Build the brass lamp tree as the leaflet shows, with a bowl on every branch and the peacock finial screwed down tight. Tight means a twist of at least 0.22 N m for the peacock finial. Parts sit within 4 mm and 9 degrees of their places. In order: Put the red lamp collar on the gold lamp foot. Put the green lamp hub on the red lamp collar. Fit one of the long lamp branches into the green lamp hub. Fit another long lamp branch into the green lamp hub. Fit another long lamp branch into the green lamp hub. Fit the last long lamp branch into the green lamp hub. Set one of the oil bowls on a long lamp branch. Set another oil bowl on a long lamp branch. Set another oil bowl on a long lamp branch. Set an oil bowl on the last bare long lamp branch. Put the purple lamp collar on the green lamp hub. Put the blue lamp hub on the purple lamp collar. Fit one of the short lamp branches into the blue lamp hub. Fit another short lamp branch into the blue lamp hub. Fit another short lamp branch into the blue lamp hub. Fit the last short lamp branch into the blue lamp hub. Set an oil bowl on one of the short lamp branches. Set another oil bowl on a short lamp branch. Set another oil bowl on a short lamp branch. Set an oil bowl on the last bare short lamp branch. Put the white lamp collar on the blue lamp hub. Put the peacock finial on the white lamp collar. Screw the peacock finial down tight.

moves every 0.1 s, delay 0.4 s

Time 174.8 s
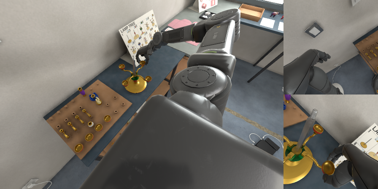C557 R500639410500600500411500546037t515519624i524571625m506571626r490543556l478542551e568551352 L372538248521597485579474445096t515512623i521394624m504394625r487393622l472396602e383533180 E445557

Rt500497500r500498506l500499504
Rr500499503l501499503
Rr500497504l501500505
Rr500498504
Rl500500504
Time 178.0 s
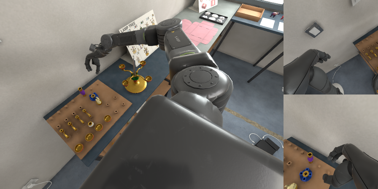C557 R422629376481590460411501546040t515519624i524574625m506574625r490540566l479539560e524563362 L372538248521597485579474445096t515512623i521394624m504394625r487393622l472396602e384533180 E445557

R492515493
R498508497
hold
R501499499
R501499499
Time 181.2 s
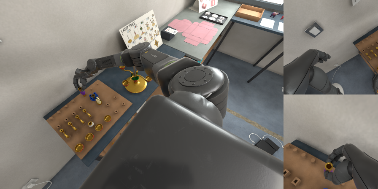C557 R399652361477587456411500546020t515529624i524563625m507564625r490540565l479539559e501580352 L372538248521597485579474445096t515512623i521394624m504394625r487393622l472396602e384533180 E445557

R500481500r500500497l500501498
R502479500
R501477499r500501497l500500498e503484507
R501479499e502484506
R501485500t502518494r500501498l500501498
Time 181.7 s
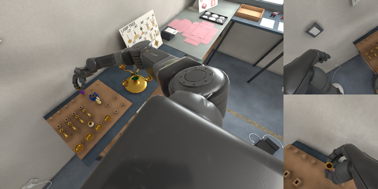C557 R399649361477587456411500546017t515531624i523563625m506564625r490540561l479540555e501578352 L372538248521597485579474445096t515512623i521394624m504394625r487393622l472396602e384533180 E445557

hold
hold
Rr500501499l500501499
hold
R501494499
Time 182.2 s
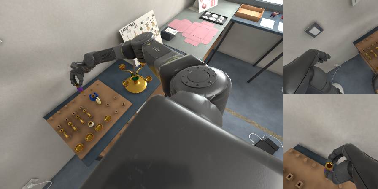C557 R399642361477587456411500546017t515531624i523563625m505564625r490541557l478541552e503572356 L372538248521597485579474445096t515512623i521394624m504394625r487393622l472396602e384533179 E445557

R503488500r499501499
R509482502
R520479505500499500500
R531476508500498500500
R540473512500497500500
R547469513500497501500
R552467514500496501500e551484507
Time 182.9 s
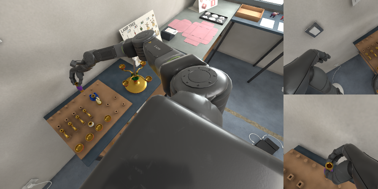C557 R400638361477587456411500546017t515531624i523563625m505564625r490542556l478542551e505570357 L372538248521597485579474445096t515512623i521394624m504394625r487393622l472396602e384533179 E445557

R554465515500495500500e549483504
R555464516500494500500e549484500
R555464516500493500500e546486497
R556465516499493501500e545485494
R556464516499493501500
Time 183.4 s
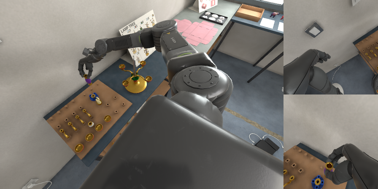C557 R419625367478587455409499542017t515531624i523563625m505564625r490543556l478542551e526562362 L372538248521597485579474445096t515512623i521394624m504394625r487393622l472396602e384533179 E445557

R555464515500494500500
R555464515500494500500
R555464515500494500500
R553465515500494501500
R550467514500495500500
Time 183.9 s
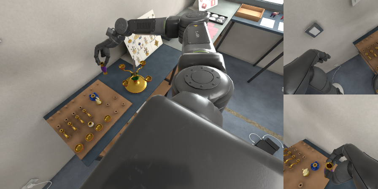C557 R447609375482587454406498533017t515531624i523563625m505564625r490543556l478542551e549554360 L372538248521597485579474445096t515512623i521394624m504394625r487393622l472396602e384533180 E445557

R545471513499496500500
R537476510499497500500
R530483508
R522493506500499500500
R514503503
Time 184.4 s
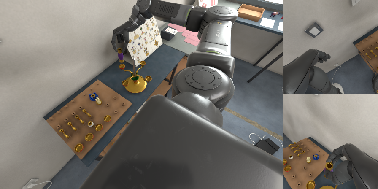C557 R473592383486587453403497525017t515531624i523563625m505564625r490543556l478542551e564549354 L372538248521597485579474445096t515512623i521394624m504394625r487393622l472396602e383533180 E445557

R508510501
R503510500
R501505499
hold
hold
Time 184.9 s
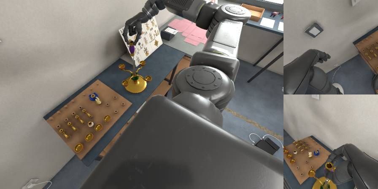C557 R487587388487587452402497522017t515531624i523563625m505564625r490543556l478542551e570548351 L372538248521597485579474445096t515512623i521394624m504394625r487393622l472396602e383533180 E445557

Rt501518494i499489496r500501500
hold
R499498498
hold
hold
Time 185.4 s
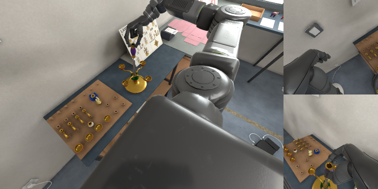C557 R488590388487587452402497522017t515531624i523563625m505564625r490543556l478542551e570548351 L372538248521597485579474445096t515512623i521394624m504394625r487393622l472396602e383533179 E445557

hold
R500501498501500499500
R500504498502500499500
R500506498
R500505499501500499500
